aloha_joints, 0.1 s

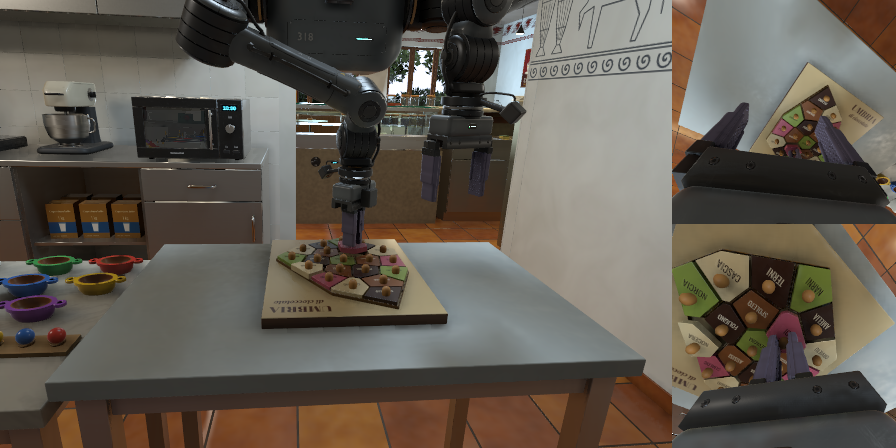R joints 72 2 -114 101 -69 -22 139, 280 25 63, 0 0 -100, -76 65 0, 14. L joints 96 34 -112 108 -71 -1 4, 444 170 205, 0 0 -100, 37 -93 0, 94. Torso joints 666. Base. Camera 1106 -99 349, -95 10 -29, 10 99 3
[1.674, 0.601, -1.959, 1.877, -1.235, -0.014, 0.064, 1.00, 1.251, 0.035, -1.989, 1.759, -1.210, -0.392, 2.424, 0.15, 0.666, 0.000, 0.000, 0.000]

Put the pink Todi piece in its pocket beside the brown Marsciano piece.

[1.674, 0.601, -1.959, 1.878, -1.235, -0.014, 0.065, 1.00, 1.244, 0.035, -1.991, 1.752, -1.206, -0.396, 2.425, 0.11, 0.665, 0.000, 0.000, 0.000]
